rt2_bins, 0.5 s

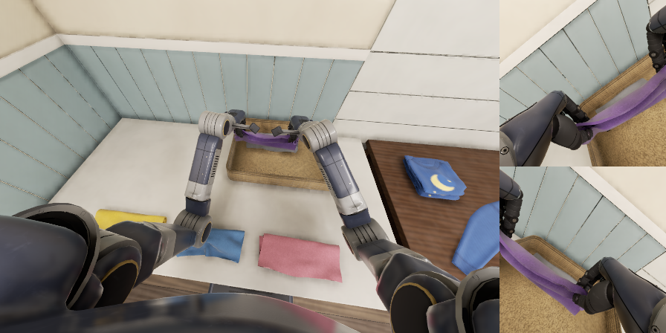R 596 -84 192, 27 7 -96, 96 6 28, 6, tips 17 32 125, 22 52 126, 4 53 125, -12 49 122, -28 49 109. L 601 111 191, 27 -9 -96, -96 7 -27, 8, tips 16 -29 125, 21 -52 126, 4 -53 127, -13 -48 121, -27 -49 109. Base. Head 8 55. Camera 105 10 663, 57 8 -82, 14 -99 0

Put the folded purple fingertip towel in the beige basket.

0 180 106 126 127 120 130 255 128 128 128 128 128 128 128 128 128 128 128 128 128 128 128 179 106 126 127 120 129 255 128 128 128 128 128 128 128 128 128 128 128 128 128 128 128 128 128 128 128 128
